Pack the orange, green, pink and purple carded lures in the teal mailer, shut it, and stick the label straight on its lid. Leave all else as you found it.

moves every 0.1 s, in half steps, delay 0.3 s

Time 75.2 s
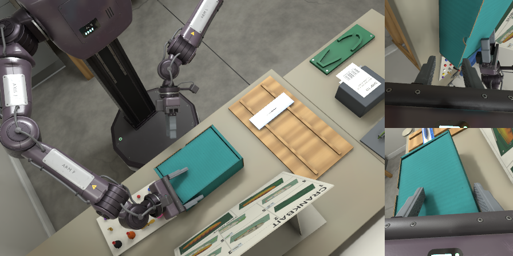C563 R459746327567551554543532416085e357674342 L441744366493556417540425446045e493697486

R497502503 L503498503500500500485
R495488497496500501500 L519494510499498499500
R491468490494504503500 L539490519497496494500
R487450485490514507500 L562484533495496491500
R481448485484522509500 L581480540493494490500
R478456487481526512500 L591478545492494488500
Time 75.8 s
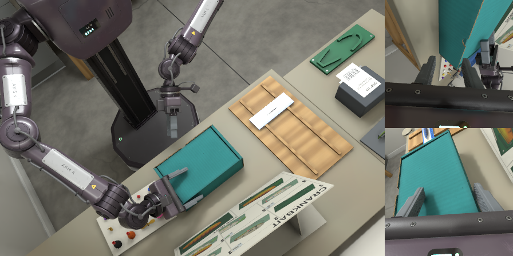C563 R459745326567551554543532416084e357673342 L443743366494556417540425447044e493696487

R479468492482528513500 L595478544492494488500
R481478493482526513500 L598478544492492488500e502456565
R479486495482526513500 L598478544492492488500
R477492499482528513500 L595478544492492488500
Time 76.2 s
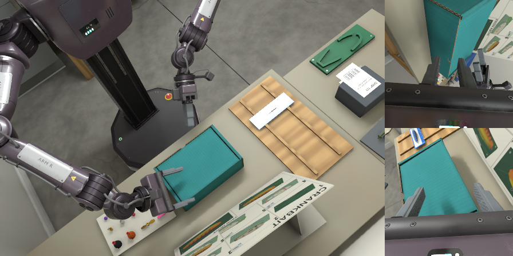C563 R455735323570561537528525407084e344663340 L460739374502552415536420452030e495690501

R477494502482528510500 L594478545492492488500
R477494502482526510500 L594476545492492488500
R479494500484524512500 L597480545494492487500
R483496502487518509500 L598484544494492487500
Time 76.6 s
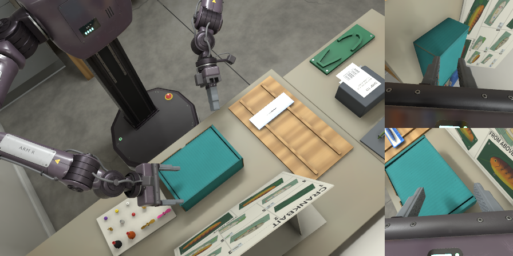C563 R451732321569571513505513401084e335658340 L482735384511547412531414458030e495680516

R487498501491512505500 L597486542492492488500
R493500501497506503500 L597490542493490490500
L597494542493490490500
R499498501500500500500 L598500544493490490500
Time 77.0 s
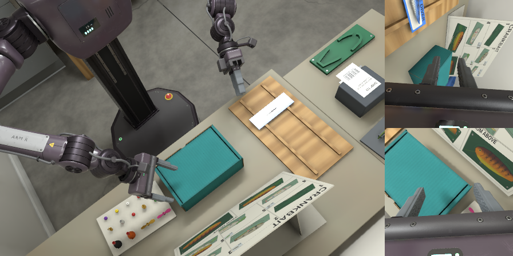C563 R447731321564577492487501401084e331655341 L503730394521540411524410465030e492673527

L597504542493488490500
L598508541495486491500
L597514539496486493500
L596520538496486493500
